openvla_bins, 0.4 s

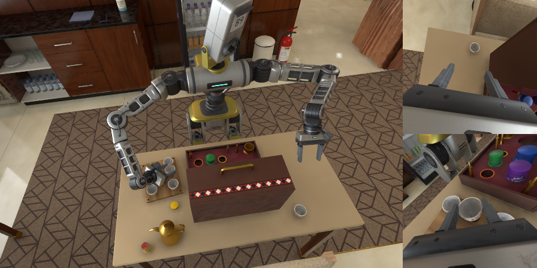R -165 182 1201, 57 -16 81, 76 47 -44, 52. L 459 103 986, 8 93 36, -100 8 -1, 70. Base. Camera 1105, -5 -64 -77

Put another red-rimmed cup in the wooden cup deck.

130 139 142 128 128 128 98 128 128 128 128 128 128 162 128 128 128
